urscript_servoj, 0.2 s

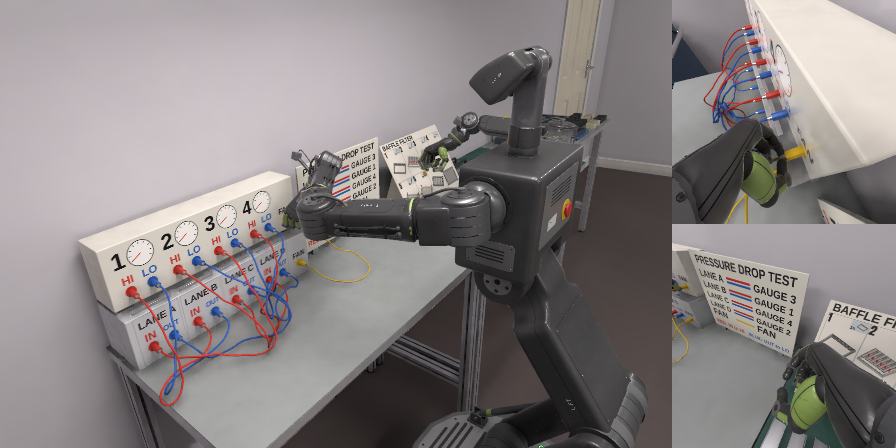R joints 69 82 -66 87 119 -58 -3, 479 -396 203, -9 50 -86, 98 18 0, 4, tips 18 33 106, 18 61 108, 6 43 74, -10 40 66, -22 39 59. L joints 83 21 -79 78 49 -103 154, 623 144 172, 47 -22 -86, 2 -97 25, 0, tips 16 -40 104, 19 -56 108, 6 -45 63, -10 -43 55, -22 -42 51. Torso joints 426. Base. Camera -332 972 738, 62 -66 -42, -75 -66 -6
servoj([1.2082, 1.4232, -1.1541, 1.5251, 2.0843, -1.0178, -0.0590]) # right
rq_move(244) # right
set_thumb([0.018, 0.033, 0.106]) # right
set_index([0.018, 0.061, 0.108]) # right
set_middle([0.006, 0.043, 0.074]) # right
set_ring([-0.010, 0.040, 0.066]) # right
set_little([-0.022, 0.039, 0.059]) # right
servoj([1.4433, 0.3658, -1.3859, 1.3579, 0.8498, -1.7980, 2.6807]) # left
rq_move(255) # left
set_thumb([0.016, -0.040, 0.104]) # left
set_index([0.019, -0.056, 0.108]) # left
set_middle([0.006, -0.045, 0.063]) # left
set_ring([-0.010, -0.043, 0.055]) # left
set_little([-0.022, -0.042, 0.051]) # left
set_torso([0.426])
set_base([0.000, 0.000, 0.0000])

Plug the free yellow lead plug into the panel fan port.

servoj([1.2077, 1.4182, -1.1547, 1.5180, 2.0842, -1.0189, -0.0614]) # right
set_middle([0.007, 0.044, 0.074]) # right
set_little([-0.021, 0.039, 0.059]) # right
servoj([1.4564, 0.3499, -1.3934, 1.3126, 0.8491, -1.7705, 2.6586]) # left
rq_move(254) # left
set_thumb([0.019, -0.050, 0.099]) # left
set_index([0.021, -0.043, 0.101]) # left
set_middle([0.006, -0.046, 0.063]) # left
set_ring([-0.010, -0.043, 0.056]) # left
set_base([0.000, 0.000, -0.0001])
